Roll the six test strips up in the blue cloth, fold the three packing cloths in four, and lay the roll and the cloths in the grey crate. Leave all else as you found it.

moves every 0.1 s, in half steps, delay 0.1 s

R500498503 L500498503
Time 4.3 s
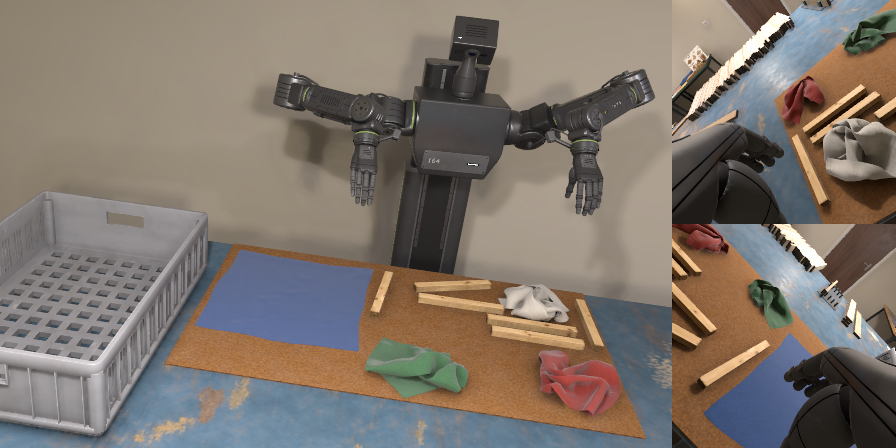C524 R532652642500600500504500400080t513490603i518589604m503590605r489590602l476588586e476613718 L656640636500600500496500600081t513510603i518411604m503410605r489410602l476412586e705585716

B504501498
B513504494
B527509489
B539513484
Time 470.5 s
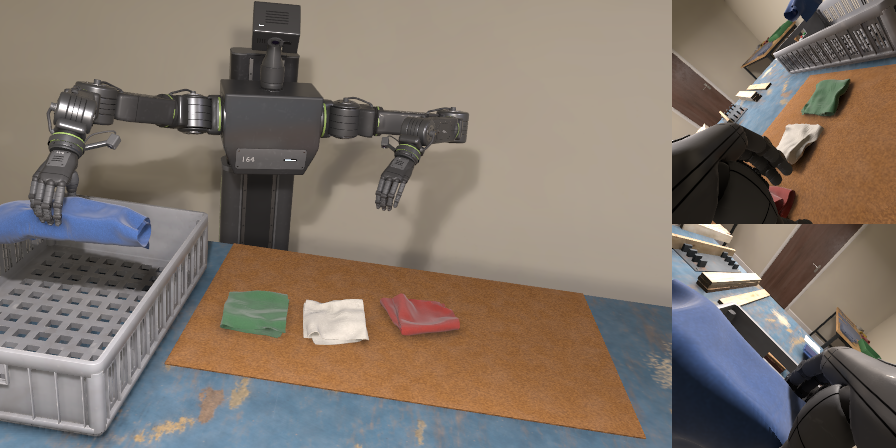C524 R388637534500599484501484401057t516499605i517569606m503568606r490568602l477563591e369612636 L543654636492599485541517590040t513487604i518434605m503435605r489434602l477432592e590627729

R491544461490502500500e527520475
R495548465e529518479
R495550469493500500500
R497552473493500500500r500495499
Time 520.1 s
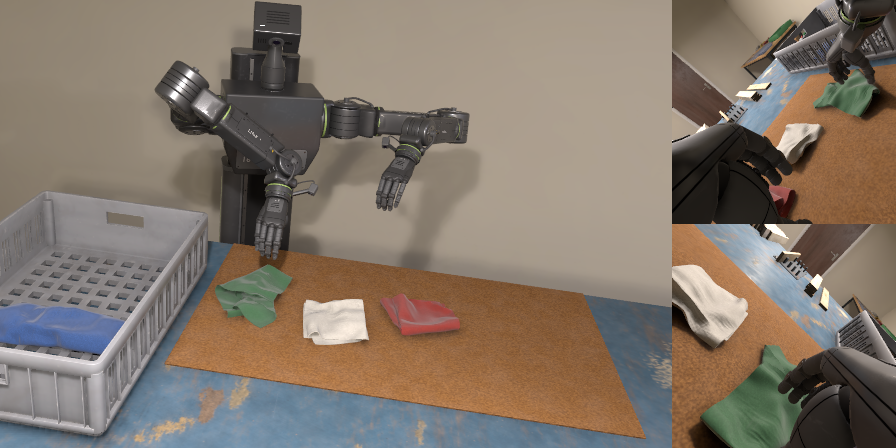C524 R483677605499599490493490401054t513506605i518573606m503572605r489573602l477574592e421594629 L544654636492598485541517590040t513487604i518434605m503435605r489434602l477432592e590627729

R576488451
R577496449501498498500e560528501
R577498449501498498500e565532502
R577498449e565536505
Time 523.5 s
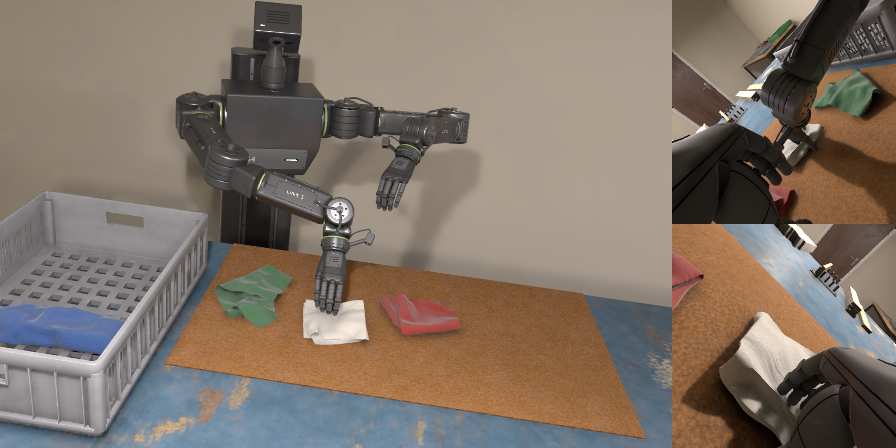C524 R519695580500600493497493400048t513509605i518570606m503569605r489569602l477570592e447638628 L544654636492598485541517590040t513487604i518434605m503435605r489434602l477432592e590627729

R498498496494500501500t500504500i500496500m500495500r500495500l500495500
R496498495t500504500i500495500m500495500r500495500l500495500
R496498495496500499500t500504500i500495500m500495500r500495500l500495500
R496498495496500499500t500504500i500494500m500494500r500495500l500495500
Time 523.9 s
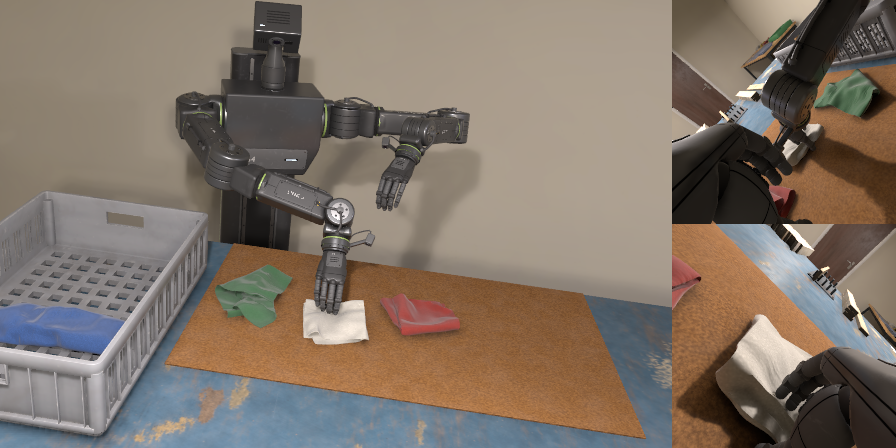C524 R519695579499600490498490401038t513513605i518565606m503563606r489564602l477564592e447638629 L544654636492598485541517590040t513487604i518434605m503435605r489434602l477432592e590627729

R498498496t500504500i500494500m500494500r500495500l500495500
R498498496496500499500t500505500i500494500m500494500r500495500l500495500e503510502
R498498496496500499500t500505500i500494500m500494500r500495500l500495500e503514502
R496498495t500505500i500494500m500494500r500495500l500495500e503518502
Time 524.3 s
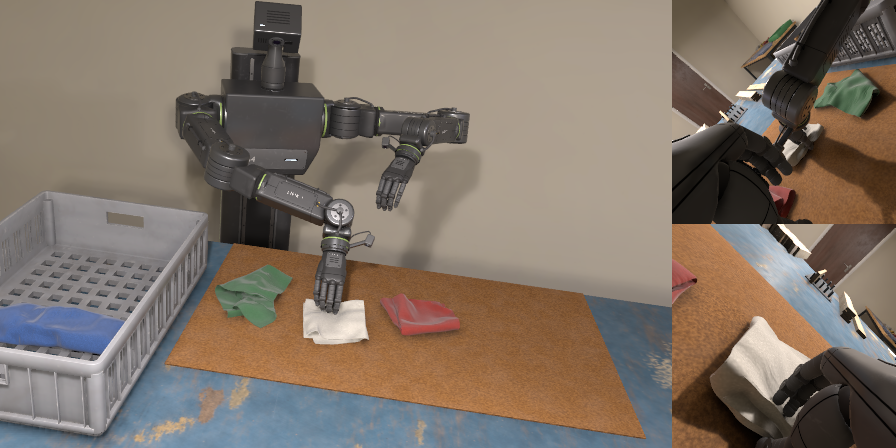C524 R519695578500599488498488401026t513518605i518558606m503556606r489557602l477558592e447639629 L544654636492598485541517590040t513487604i518434605m503435605r489434602l477432592e590627729

R496498495496500499500t500505500i500493500m500494500r500495500l500495500
Rt500505500i500493500m500494500r500495500l500495500
R498498496494500501500t500505500i500493500m500494500r500495500l500495500
R498498496t500506499i500493499m500493499r500495500l500494500
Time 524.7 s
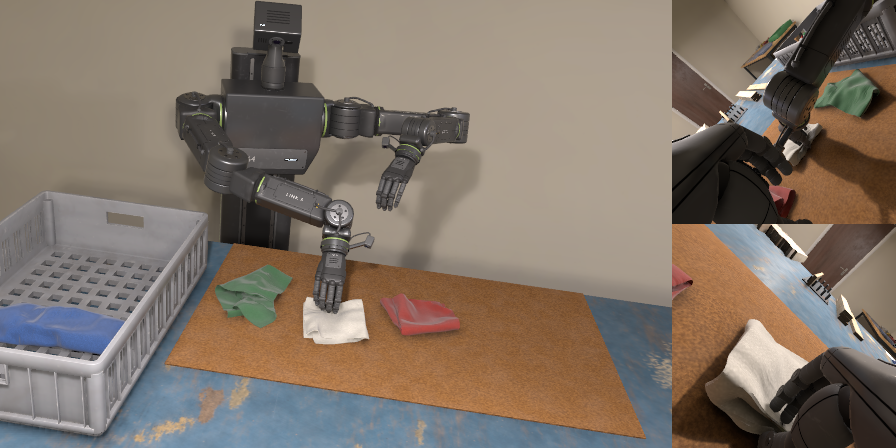C524 R518695577500599486498486401014t513523605i518551606m503550606r489551602l477552592e447641629 L544654636492598485541517590040t513487604i518434605m503435605r489434602l477432592e590627729

R498498496494500501500t500507500i500493499m500493499r500495500l500494500
R498498496i500493499m500493499r500495500l500494500
R498500496496500499500t500507500i500494499m500494500r500495500l500494500
R496500495496500499500t500509499i500495498m500495499r500495500l500495500
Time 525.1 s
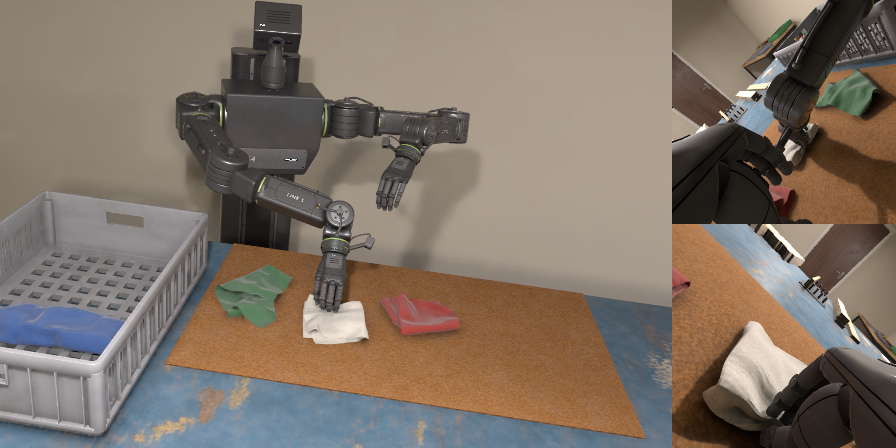C524 R519694576499599483498483401004t513527605i518543606m503543606r489545602l477545592e447641629 L544654636492598485541517590040t513487604i518434605m503435605r489434602l477432592e590627729

R496500495t500507499i499498499m500498499r500495500
R496500495496500499500t500511497i499496499m501496498
R496500495t501515495i499493497m501495497
R498500496496500499500t501516494i499492497
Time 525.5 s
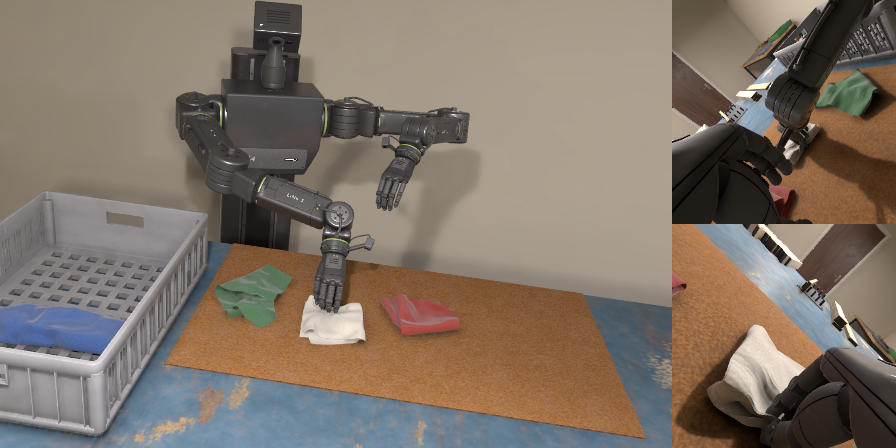C524 R518694575499598481498481402001t513528606i518542605m503541606r489539602l476540592e447641629 L544654636492598485541517590040t513487604i518434605m503435605r489434602l477432592e590627729

hold
R498500499
hold
hold
hold
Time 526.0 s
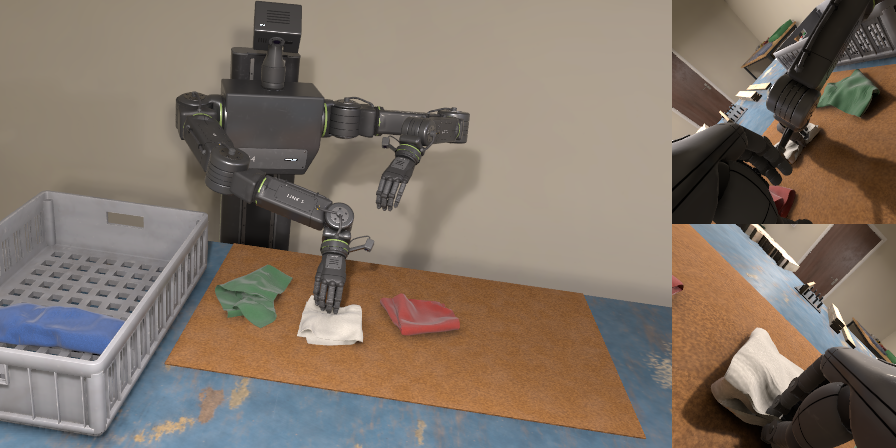C524 R519694574500598479498479402000t513529605i518542605m504541606r489538602l477540592e447641629 L544654636492598485541517590040t513487604i518434605m503435605r489434602l477432592e590627729

R497490498t501521493i499490496m500493497
R495480494497500500500t502526489i498487494m501492496
R495470489t502526489
R495464489496500499500t502527488i497486493m501491495
R495462489496500499500i496486494
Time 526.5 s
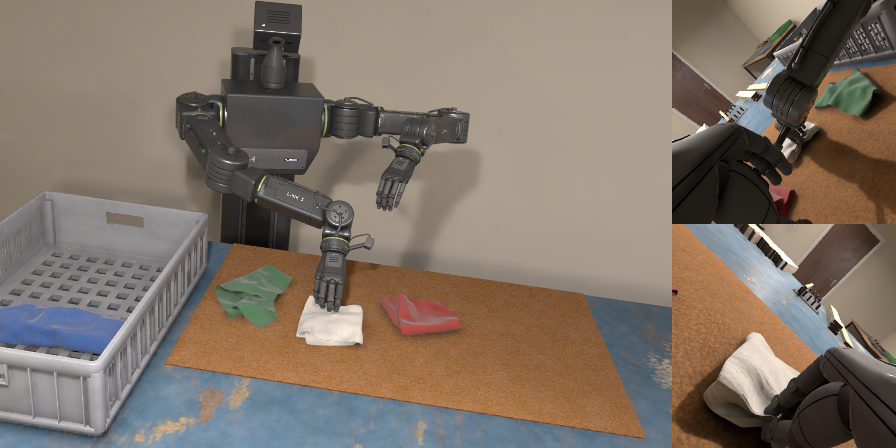C524 R518692573499598478498478402000t514530605i520541605m506541606r489539602l477540592e447640629 L544654636492598485541517590040t513487604i518434605m503435605r489434602l477432592e590627729

R494462488
R495462487497500500500
R495462487497500500500
R495464487
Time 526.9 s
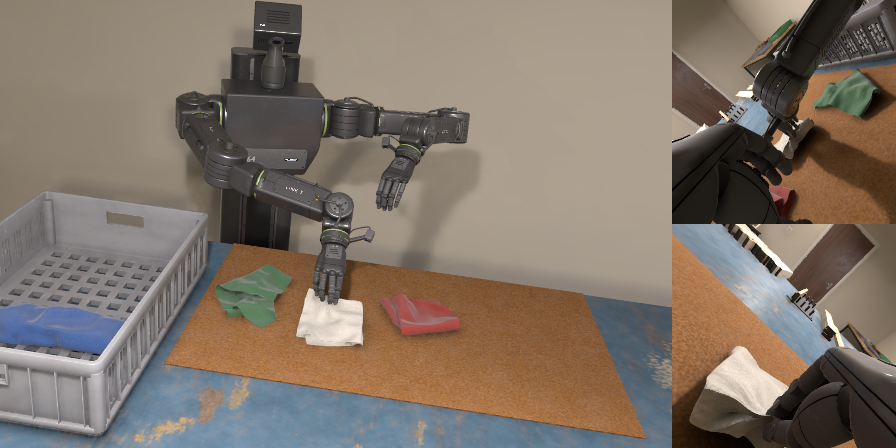C524 R518686571499597476498476403000t513530605i517542605m506540606r489538602l477540592e446637628 L544654636492598485541517590040t513487604i518434605m503435605r489434602l477432592e590627729

R493464485497500500500
R492464484
R492464487498500499500
R494470488498500499500
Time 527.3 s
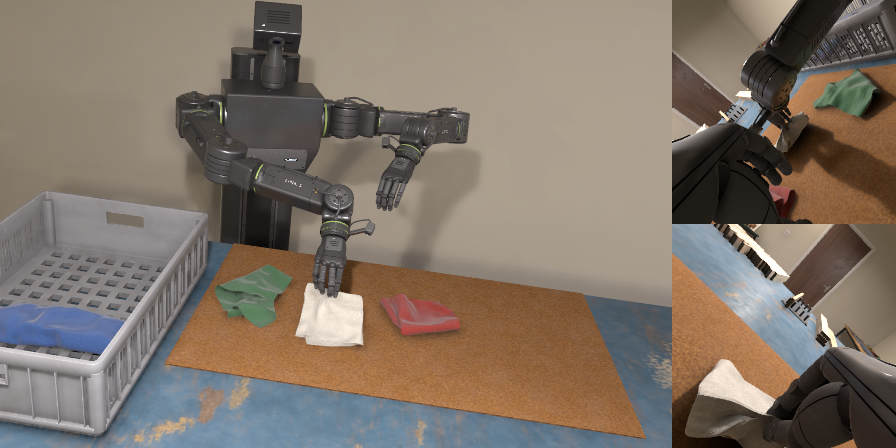C524 R517680568499597475498475403000t513530605i517542605m506540606r489538602l477540592e446634628 L544654636492598485541517590040t513487604i518434605m503435605r489434602l477432592e590627729

R494476491e502482501
R496484495e503486502
hold
hold
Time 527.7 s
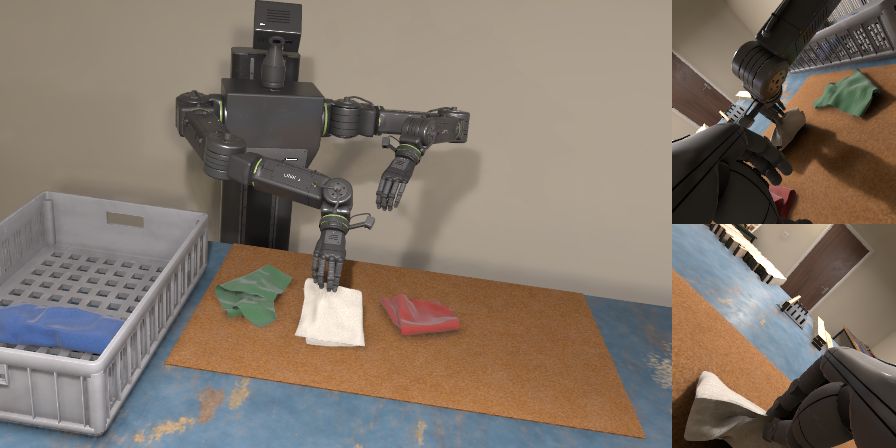C524 R517675566499597475498475403000t513530605i517542605m506540606r489538602l477540592e446631627 L544654636492598485541517590040t513487604i518434605m503435605r489434602l477432592e590627729

hold
R496498502
hold
R496496499
R493488495497500500500
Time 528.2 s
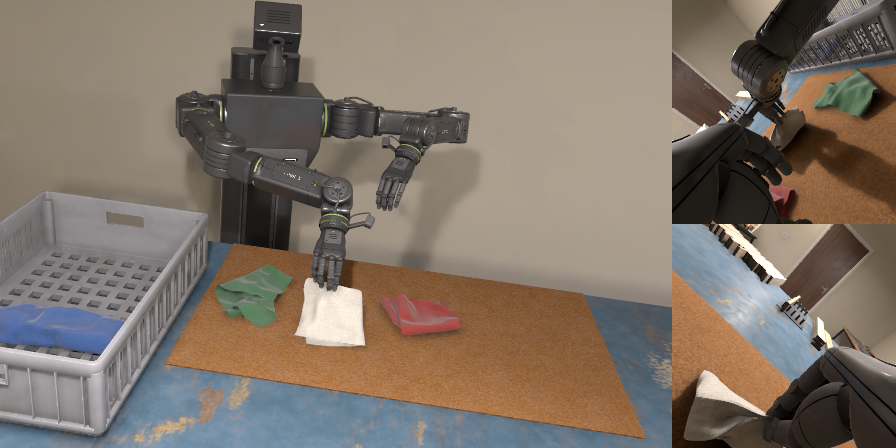C524 R516675566499597475498475403000t513530605i517542605m506540606r489538602l477540592e446631627 L544654636492598485541517590040t513487604i518434605m503435605r489434602l477432592e590627729

R491478491496500499500
R488468486496502499500
R484462484496502499500
R484460481496502499500
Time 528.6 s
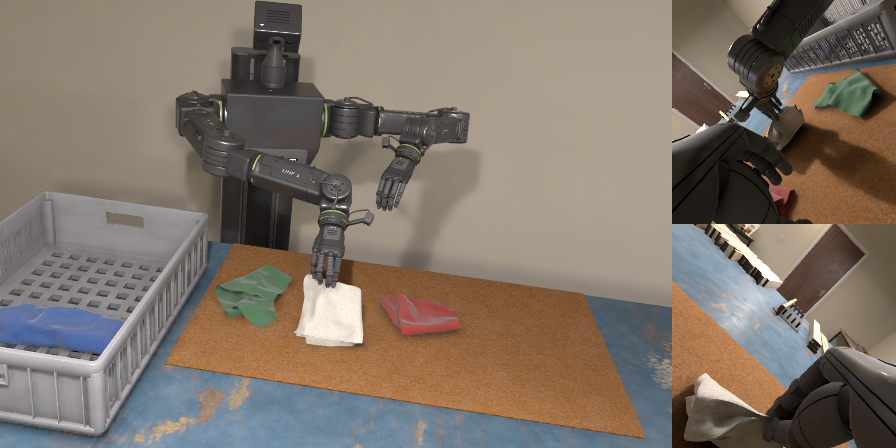C524 R515672564499596473497473404000t513530605i517542605m506540606r489538602l477540592e445630627 L544654636492598485541517590040t513487604i518434605m503435605r489434602l477432592e590627729

R484460481494500501500
R486460482494500501500
R486462482494500501500
R486462482496502499500
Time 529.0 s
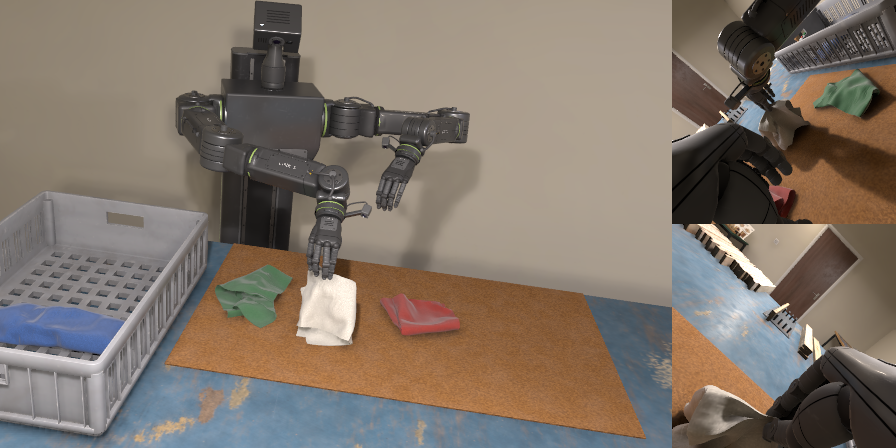C524 R513665560499595470497470405000t513530605i517542605m506540606r489538602l477540592e444627626 L544654636492598485541517590040t513487604i518434605m503435605r489434602l477432592e590627729

R486462482496502499500
R486460482496502499500
R486464485494500501500
R486470488496500499500
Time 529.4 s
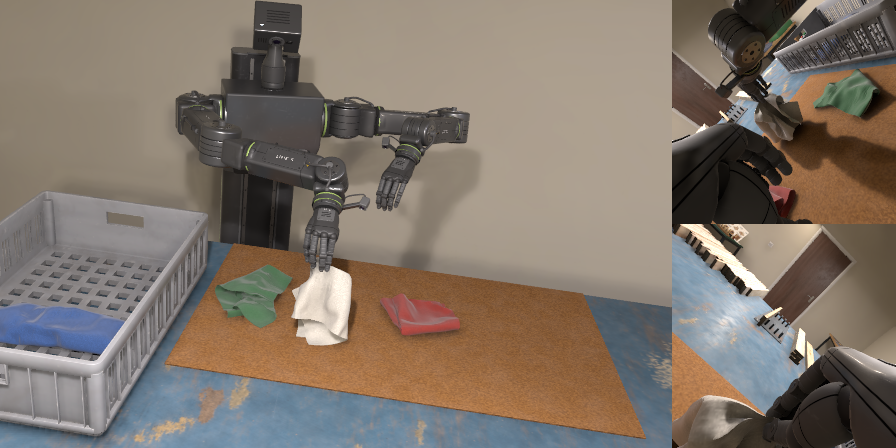C524 R511659557498595468496468406000t513530605i517542605m506540606r489538602l477540592e443625626 L544654636492598485541517590040t513487604i518434605m503435605r489434602l477432592e590627729

R489478492
R492486494
hold
hold
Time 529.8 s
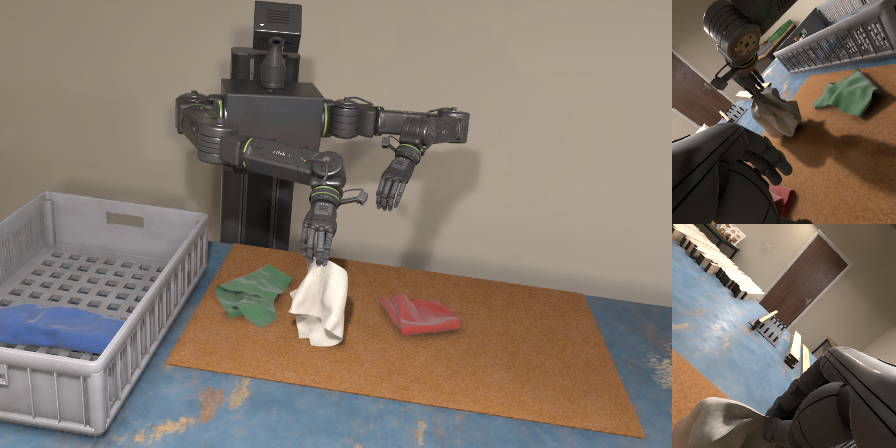C524 R510655555499594466496466406000t513530605i517542605m506540606r489538602l477540592e442623626 L544654636492598485541517590040t513487604i518434605m503435605r489434602l477432592e590627729

R498498503
hold
hold
hold
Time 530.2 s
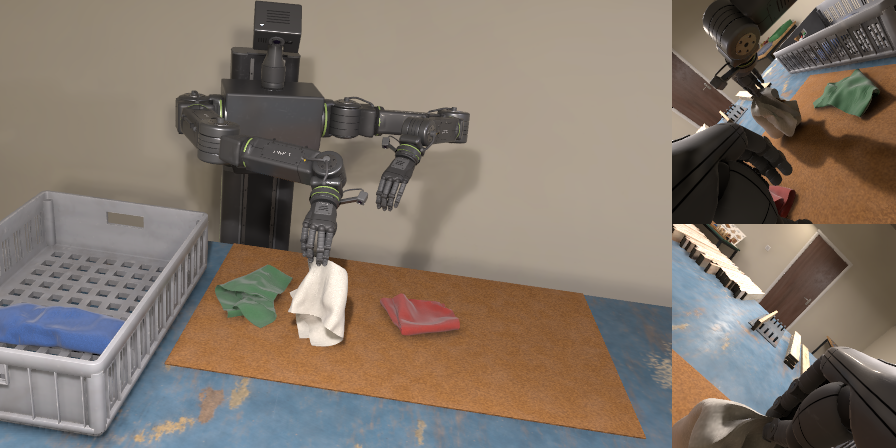C524 R510655555499594466496466406000t513530605i517542605m506540606r489538602l477540592e442623626 L544654636492598485541517590040t513487604i518434605m503435605r489434602l477432592e590627729

hold
hold
hold
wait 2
R497486500497500500500
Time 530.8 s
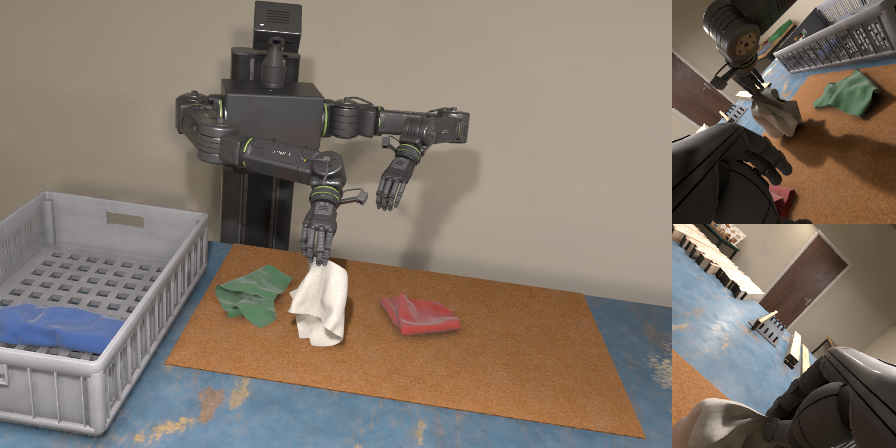C524 R510655555499594466496466406000t513530605i517542605m506540606r489538602l477540592e442623626 L544654636492598485541517590040t513487604i518434605m503435605r489434602l477432592e590627729

R498472499494500501500
R499450494490498500500
R499436492488498499500e508472506
R500424490486498500500e505464511
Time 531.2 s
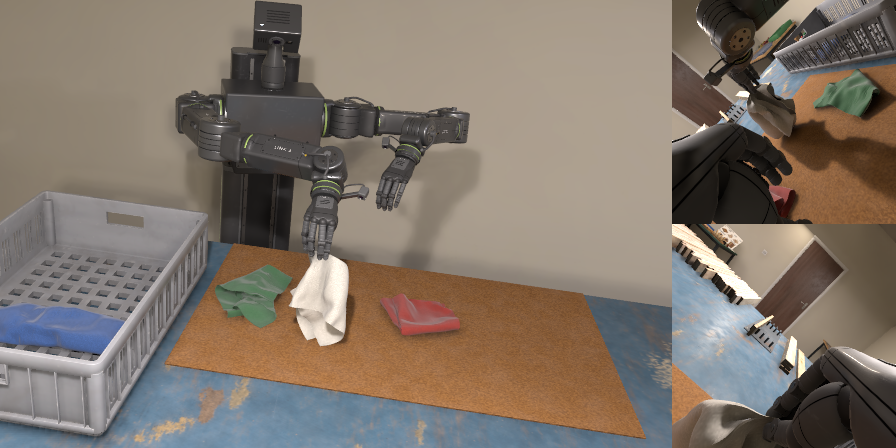C524 R510650554498593463497463407000t513530605i517542605m506540606r489538602l477540592e442621626 L544654636492598485541517590040t513487604i518434605m503435605r489434602l477432592e590627729

R500420490486498500500
R499422492487496501500
R499426492487496501500
R497436493488498499500
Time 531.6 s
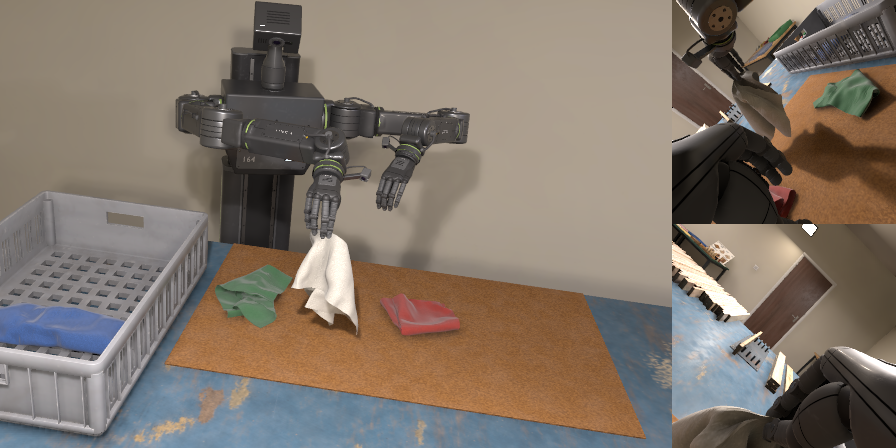C524 R510637552499590456498456410000t513530605i517541605m506540606r489538602l477540592e443615628 L544654636492598485541517590040t513487604i518434605m503435605r489434602l477432592e590627729

R499444494490498500500
R498458496493498500500
R500470497
R497482498496500499500
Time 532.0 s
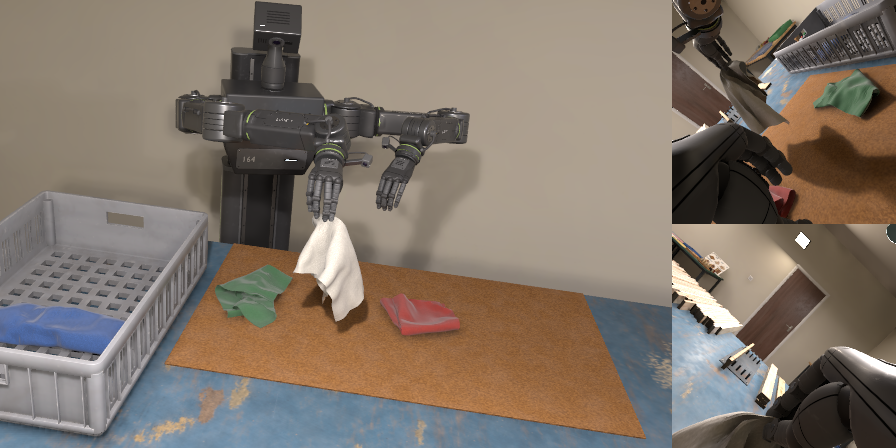C524 R511628550499587451499451413000t513530605i517541605m506540606r489538602l477540592e444612629 L544654636492598485541517590040t513487604i518434605m503435605r489434602l477432592e590627729

hold
hold
hold
hold
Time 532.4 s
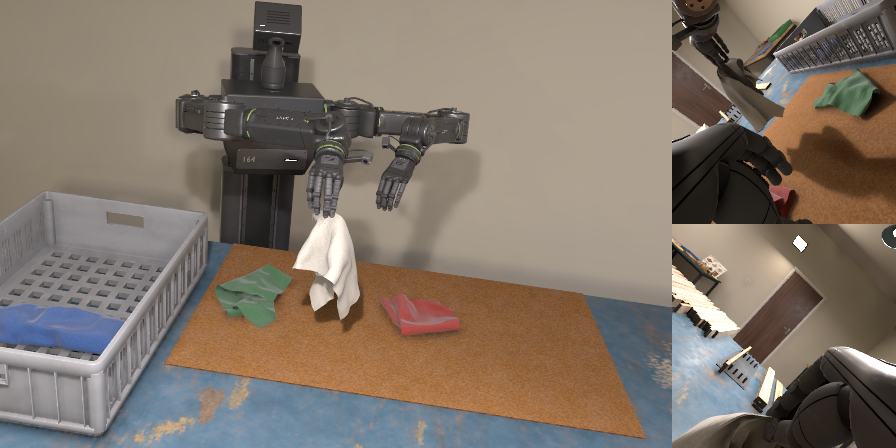C524 R511626550499586450499450414000t513530605i517541605m506540606r489538602l477540592e445611629 L544654636492598485541517590040t513487604i518434605m503435605r489434602l477432592e590627729

hold
R497500505
hold
hold
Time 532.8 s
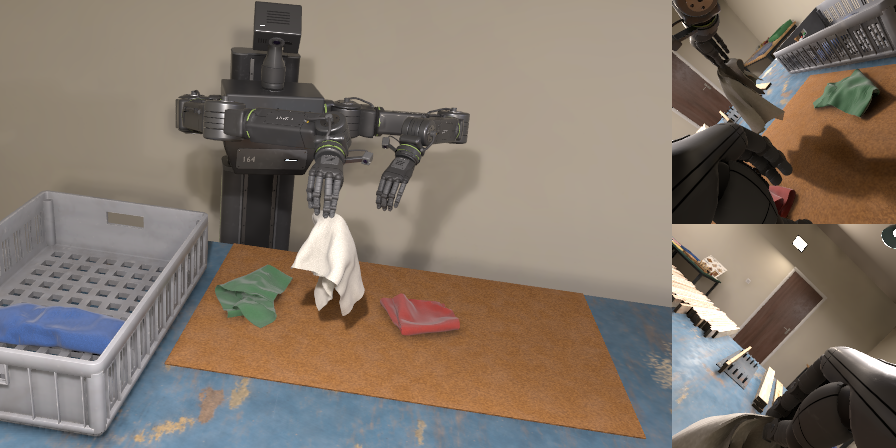C524 R511627550499586450499450414000t513530605i517541605m506540606r489538602l477540592e444611629 L544654636492598485541517590040t513487604i518434605m503435605r489434602l477432592e590627729

hold
R496498502
hold
hold
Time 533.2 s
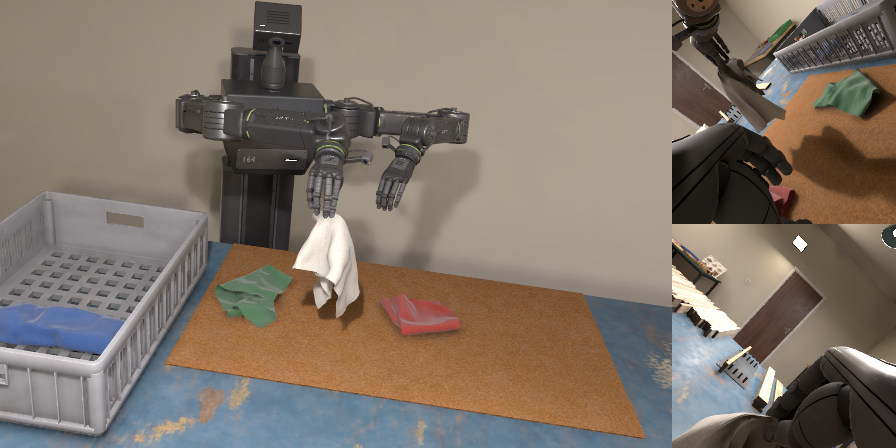C524 R511627550499586450499450414000t513530605i517541605m506540606r489538602l477540592e444611629 L544654636492598485541517590040t513487604i518434605m503435605r489434602l477432592e590627729

hold
hold
hold
hold
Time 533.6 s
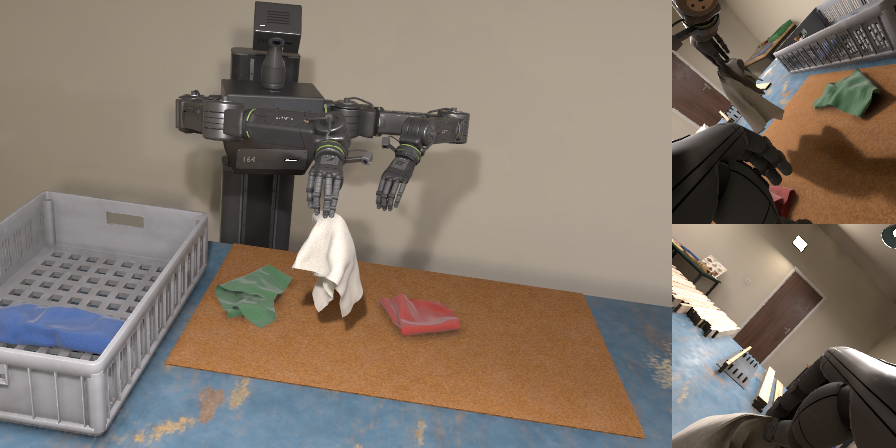C524 R511627550499586450499450414000t513530605i517541605m506540606r489538602l477540592e444611629 L544654636492598485541517590040t513487604i518434605m503435605r489434602l477432592e590627729

hold
hold
hold
hold
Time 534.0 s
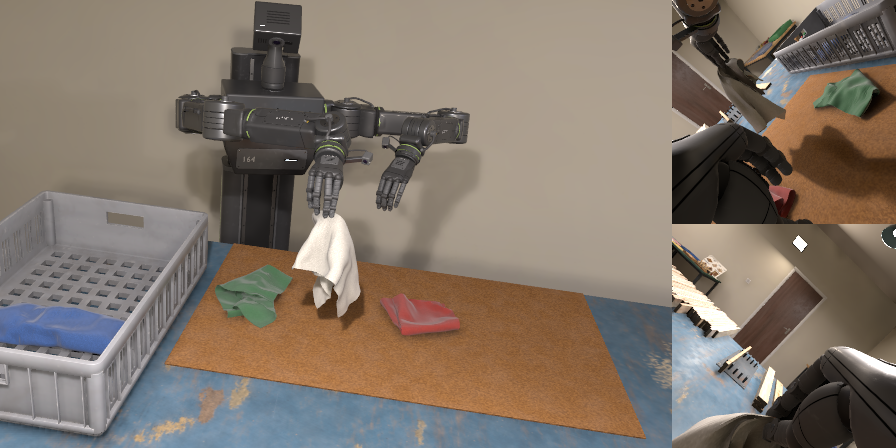C524 R511627550499586450499450414000t513530605i517541605m506540606r489538602l477540592e444611629 L544654636492598485541517590040t513487604i518434605m503435605r489434602l477432592e590627729

hold
hold
hold
hold
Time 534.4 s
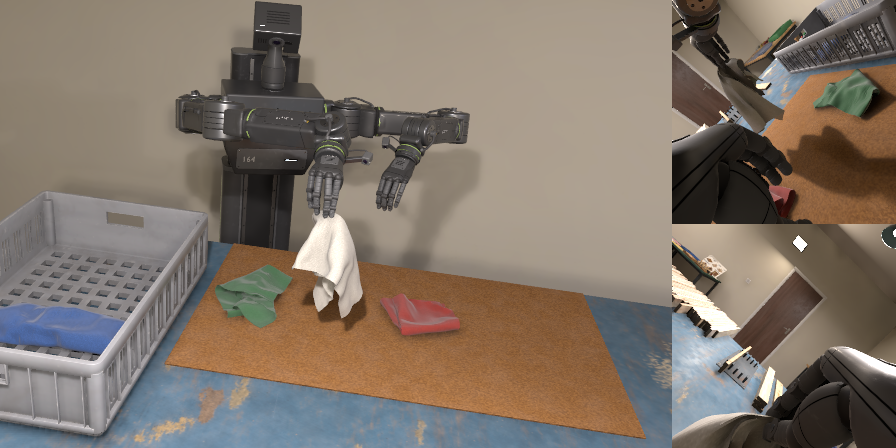C524 R511627550499586450499450414000t513530605i517541605m506540606r489538602l477540592e444611629 L544654636492598485541517590040t513487604i518434605m503435605r489434602l477432592e590627729

hold
hold
hold
hold
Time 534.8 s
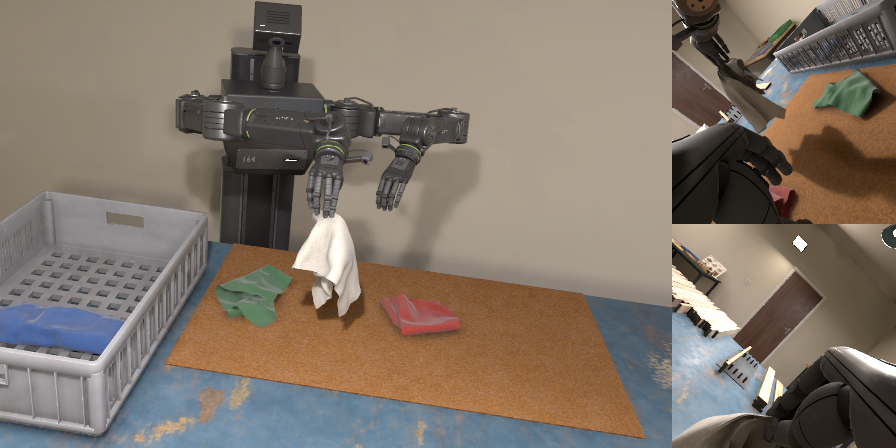C524 R511627550499586450499450414000t513530605i517541605m506540606r489538602l477540592e444611629 L544654636492598485541517590040t513487604i518434605m503435605r489434602l477432592e590627729

hold
hold
hold
hold
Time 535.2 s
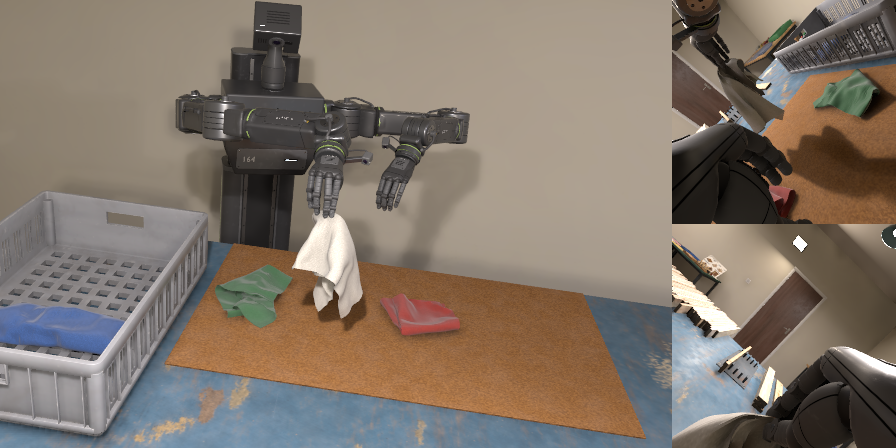C524 R511627550499586450499450414000t513530605i517541605m506540606r489538602l477540592e444611629 L544654636492598485541517590040t513487604i518434605m503435605r489434602l477432592e590627729

hold
hold
hold
hold
